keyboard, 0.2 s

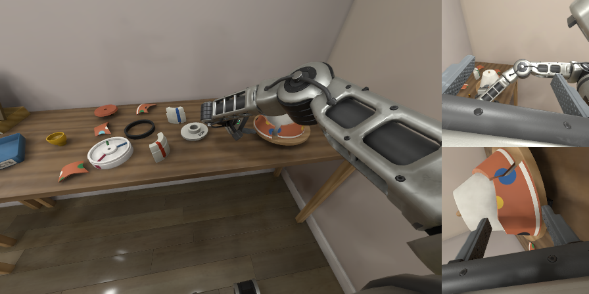R 144 344 495, 86 40 33, -37 92 -14, 73. L -182 -86 170, 93 7 35, 32 24 -92, 110. Base. Head -10 44. Camera 433, 0 69 72, 100 0 0

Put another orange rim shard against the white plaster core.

R> a2 r7 s4 i2 q2 l3
